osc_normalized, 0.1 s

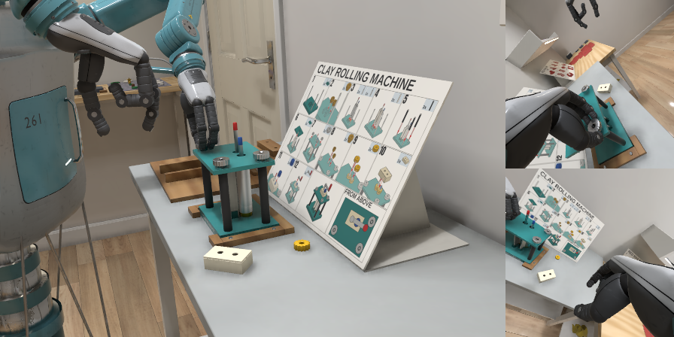R 448 -303 263, 0 0 -100, 97 26 0, 24, tips 15 19 125, 15 74 125, 6 43 74. L 444 37 150, 3 -4 -100, -61 79 -5, 24, tips 15 -27 124, 24 -66 125, 7 -66 126. Base. Camera 730 -923 393, -19 94 -29, 98 17 -8

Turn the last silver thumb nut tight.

[0.000, 0.000, 0.000, 0.000, 0.000, 0.000, 0.48, 0.000, 0.000, 0.000, 0.000, 0.000, 0.000, 0.000, 0.000, 0.000, 0.000, 0.000, 0.000, 0.000, 0.000, 0.000, 0.92, 0.014, -0.100, -0.055, -0.010, 0.050, -0.020, -0.003, 0.055, -0.028, 0.000, 0.000, 0.000]
